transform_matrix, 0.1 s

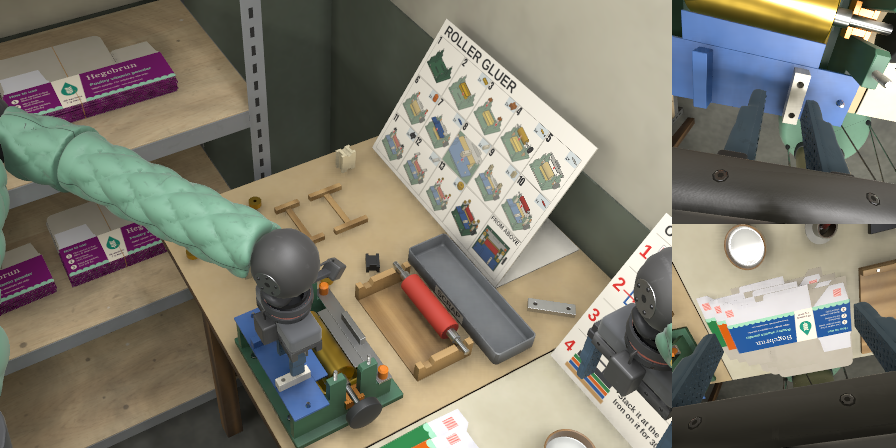R 752 2 303, 0 0 -100, 0 -100 0, 110. L 506 356 122, 0 0 -100, -1 -100 0, 31. Base. Camera 226 -247 1103, 35 59 -73, 87 -49 1
right matrix: 1.000 0.000 -0.002 0.752 0.000 -1.000 -0.002 0.002 -0.002 0.002 -1.000 0.303; gripper: 0.110
left matrix: 1.000 -0.008 0.002 0.506 -0.008 -1.000 -0.003 0.356 0.002 0.003 -1.000 0.122; gripper: 0.031
base: 0.000 0.000 0.000

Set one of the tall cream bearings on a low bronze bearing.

left matrix: 0.999 -0.034 0.001 0.516 -0.034 -0.999 -0.004 0.401 0.002 0.004 -1.000 0.143; gripper: 0.040
base: 0.000 0.000 -0.001
